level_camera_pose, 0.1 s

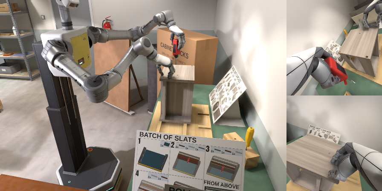R 119 433 1130, 11 93 34, 97 -3 -24, 24, tips 15 31 134, 24 70 136, 7 71 135, -11 72 131. L 230 358 1462, 3 100 -2, -68 3 73, 35, tips 14 -25 133, 28 -75 135, 10 -77 136, -11 -66 130. Base. Camera 1509, -1 45 89, 100 3 0
R530608533511593534597497476024t500500500i500500500m500500500r500500500 L558589615503600498432503573035t500500500i500500500m500500500r500500500 B500500500

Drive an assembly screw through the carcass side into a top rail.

R530612533508593536597500476024r498514504 L553580608502600498432503573020t499450476i494530488m497518494r500498501
